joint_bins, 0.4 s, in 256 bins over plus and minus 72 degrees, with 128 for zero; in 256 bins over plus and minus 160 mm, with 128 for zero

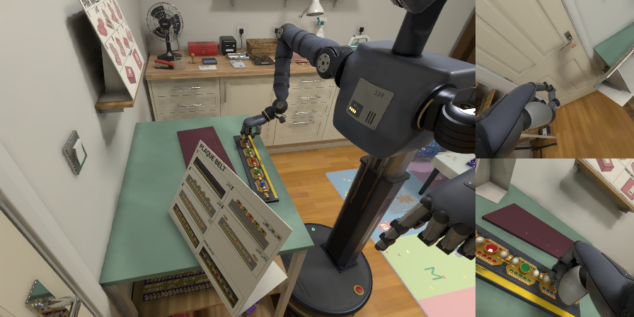R joints 4 97 -78 126 -53 -51 144, 304 -421 51, 30 2 -95, 94 -16 30, 0, tips 21 44 80, 17 48 125, 6 44 74, -10 40 66, -22 39 59. L joints 69 95 -36 127 91 -84 34, 397 385 414, 0 0 -100, -100 0 0, 0, tips 33 -78 94, 28 -110 121, 5 -40 64, -10 -38 59, -22 -37 55. Torso joints 773. Base. Camera 729 474 718, -31 -72 -62, -93 37 3

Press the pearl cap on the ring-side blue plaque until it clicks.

128 124 128 124 127 128 129 0 128 128 128 128 128 128 128 128 128 128 128 128 128 128 128 128 127 128 128 128 128 128 0 128 128 128 128 128 128 128 128 128 128 128 128 128 128 128 128 128 128 128
